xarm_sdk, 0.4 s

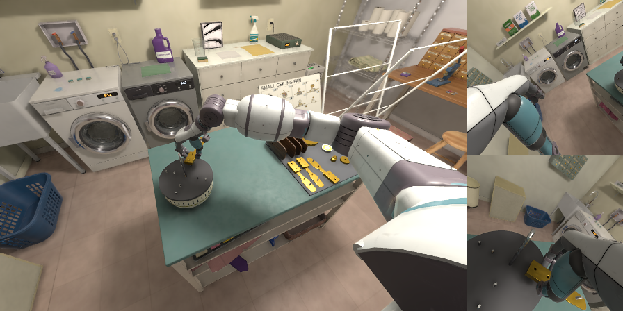R 707 -94 142, 3 -3 -100, 61 79 0, 31, tips 21 33 153, 29 84 154, 5 84 155. L 454 477 558, 0 0 -100, -100 0 0, 119, tips 21 14 152, 30 -130 154, 6 -130 154. Base. Head -25 46. Camera 152 -34 684, 63 -29 -72, -42 -91 0
right.set_servo_cartesian([706.6, -94.1, 141.6, -180.0, 2.3, 142.3])
right.set_gripper_position(220)
right.move_thumb(21.4, 32.6, 153.2)
right.move_index(29.4, 83.6, 154.4)
right.move_middle(5.5, 84.0, 154.6)
left.set_servo_cartesian([454.5, 476.8, 558.1, -179.8, 0.1, -90.0])
left.set_gripper_position(850)
left.move_thumb(21.4, 13.5, 151.9)
left.move_index(29.9, -129.6, 153.6)
left.move_middle(5.8, -130.1, 154.5)
base.move(0.0, 0.0, 0.0)
head.move(-25.1, 46.1)

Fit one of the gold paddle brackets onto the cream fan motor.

right.set_servo_cartesian([706.3, -94.2, 127.7, -179.9, 2.3, 142.5])
right.set_gripper_position(114)
right.move_thumb(22.7, 49.5, 149.1)
right.move_index(30.0, 73.5, 152.0)
right.move_middle(5.7, 78.2, 152.7)
left.set_servo_cartesian([454.3, 477.0, 557.9, -179.8, 0.0, -90.0])
base.move(0.1, 0.1, 0.0)
head.move(-25.0, 46.1)
